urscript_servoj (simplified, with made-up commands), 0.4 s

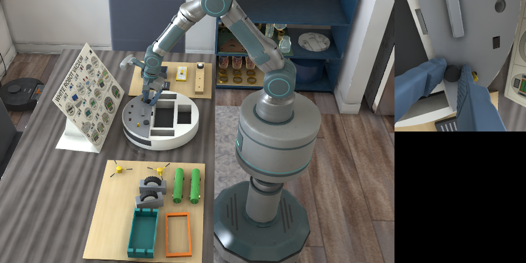R joints 11 36 109 -7 24 112, 568 -119 839, 19 -9 -98, 87 -44 21, 23. Torso joints 129. Base. Camera 337 1475 2103, 0 -74 -67, -100 -2 2
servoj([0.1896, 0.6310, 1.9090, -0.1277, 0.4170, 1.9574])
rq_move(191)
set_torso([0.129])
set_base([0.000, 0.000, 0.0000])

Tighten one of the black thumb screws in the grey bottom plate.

servoj([0.1521, 0.6518, 1.8685, -0.3155, 0.5167, 2.7006])
rq_move(149)
